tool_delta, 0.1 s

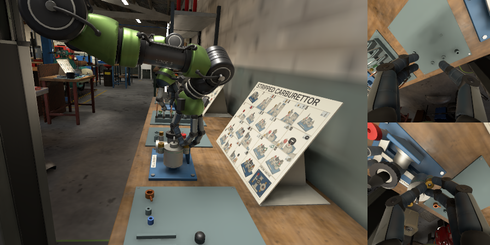R 17 234 587, -4 100 0, 79 3 -61, 1, tips 0 -12 143, 12 14 146, -12 -3 143. L -50 186 878, 14 97 19, -56 23 -79, 40, tips 0 29 146, 12 -28 146, -12 -28 146. Base. Camera 331, 2 28 96, 100 -6 0

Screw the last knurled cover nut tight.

R502500500500500544499t500511495i500485494m500503501 L500500500500500500501t500500500i500500500m500500500 B500500500
